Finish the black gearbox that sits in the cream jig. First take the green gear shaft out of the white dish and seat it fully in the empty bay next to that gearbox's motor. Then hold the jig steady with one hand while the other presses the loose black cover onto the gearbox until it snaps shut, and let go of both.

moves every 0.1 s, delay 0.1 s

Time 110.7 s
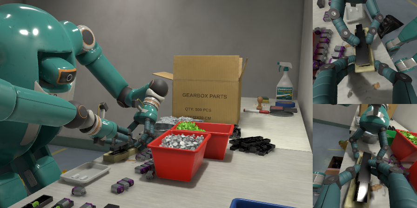C509 R473565485547551572588474461018t500482645i512514646m488519647e409510383 L482572497465575444424512564039t500529645i512473646m488471646e467546594

R499502501498501498500
R500504500e493510502
R499505500
R499504500
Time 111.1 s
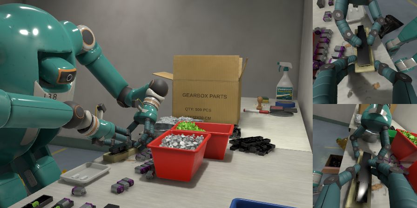C509 R472566485549552570587470461018t500482645i512514646m488519647e405515384 L482572497465575444424512564039t500529645i512473646m488471646e467545594

R500503500
Re496506501
hold
hold
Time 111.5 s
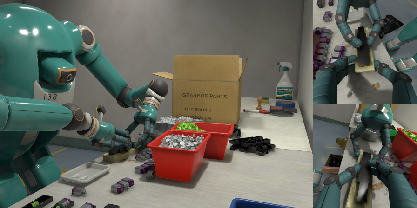C509 R472567485549552570587470461018t500482645i512514646m488519647e404518384 L482572497465575444424512564039t500529645i512473646m488471646e467545594

hold
Rt500501500m500497499
Rt500501500m500500501
Rt500498500i500502500m500502500
Rt500497500i500503500m500503500 Li500508498
Rt500496500i500505500m500504499
Rt500493500i500510501m500507500
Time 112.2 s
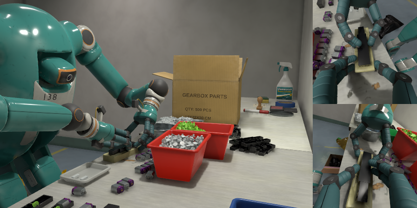C509 R472568485549552570587470461022t500479646i512516646m488521647e403518384 L482572497465575444424512564039t500529645i512473646m488471646e467546594

Rt500494500i500509501m500505500
Ri500507501
Rt500498500i500504500
hold
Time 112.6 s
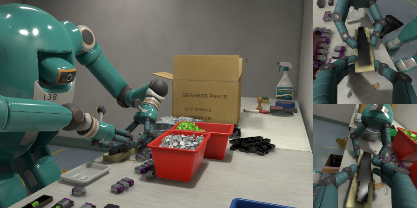C509 R472568485549552570587470461035t500473646i512524646m488526647e403518385 L482572497465575444424512564039t500529645i512473646m488471646e467546594

hold
Ri500501500
R500498500t500496500i500504500m500503500
R500493500
R501489500t500493500i500508500m500508500
R501486500t500486500i500514500m500515500
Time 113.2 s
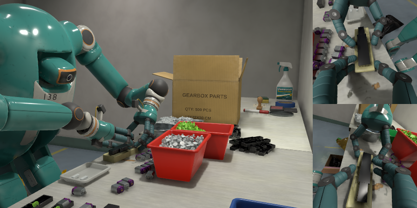C509 R472566485549552570587470461042t500470646i512529646m488528647e403517384 L482572497465575444424512564039t500529645i512473646m488471646e467546594

R503487498499501501500
R508490495498502504500
R511494494497503507500
R513497493496503509500e521478501
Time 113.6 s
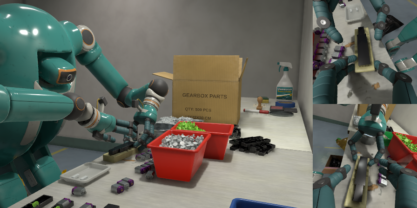C509 R474561484549554569587472460067t500457646i512541646m488542647e406513383 L482572497465575444424512564039t500529645i512473646m488471646e467546594

R513499493496503510500e522477502
R513500493496504510500e519480503
R512501494496504509500e516485504
R510500494496503507500e513488504
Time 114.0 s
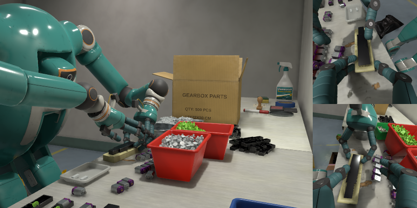C509 R479560481544564563588482456069t500456646i512542646m488543647e414505384 L482572497465575444424512564039t500529645i512473646m488471646e467545594

R507500496497502505500
hold
hold
hold
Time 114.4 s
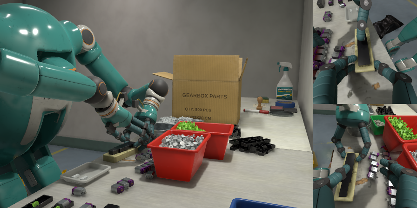C509 R482561479541570559588487454070t500456646i512543646m488543647e418501385 L482572497465575444424512564039t500529645i512473646m488471646e467545594

R500503500
R500506500501501500500
R499507499
R500506500
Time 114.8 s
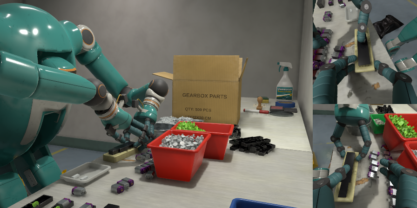C509 R482562479541569559588488453070t500456646i512543646m488543647e418502385 L482572497465575444424512564039t500529645i512473646m488471646e467545594

R500506500
R500505500
R499507499
R500508499
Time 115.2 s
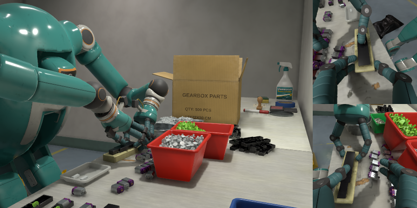C509 R482563480541568560588488453069t500457645i512543646m488543647e417503385 L482572497465575444424512564039t500529645i512473646m488471646e467545594

R500510499498500500500
R500511498
R500511498
Rt500497501
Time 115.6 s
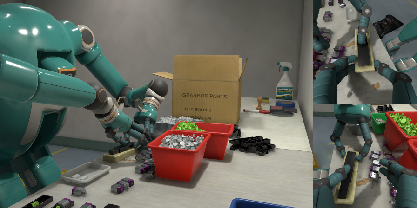C509 R482564480540568561588489454068t500458645i512543646m488543647e418503386 L482572497465575444424512564039t500529645i512473646m488471646e467545594

hold
Rt500496501
hold
R500511498t500496501
R500512498t500495501
R500513498
R500514498
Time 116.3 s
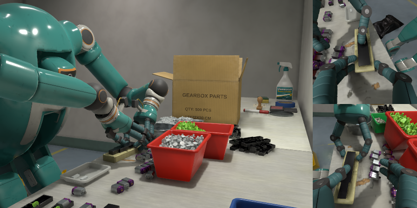C509 R482564480540568561588490454068t500457645i512543646m488543647e418503386 L482572497465575444424512564039t500529645i512473646m488471646e467545594

hold
Rt500495502
hold
hold
R500507499t500494501
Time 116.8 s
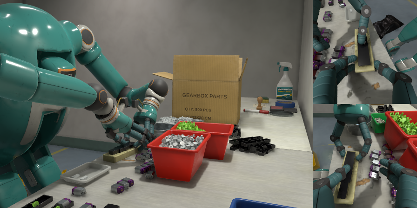C509 R482564480540568562588490454069t500457645i512543646m488543647e418503385 L482572497465575444424512564039t500529645i512473646m488471646e467545594

R499499499 Lt500493499i500507498m500507499
R498487497 Lt500498500i500502500m500502500
R496475494 Lt500501500i500499500m500499500
R493470490t500502499 Lt500502500i500497500m500498500
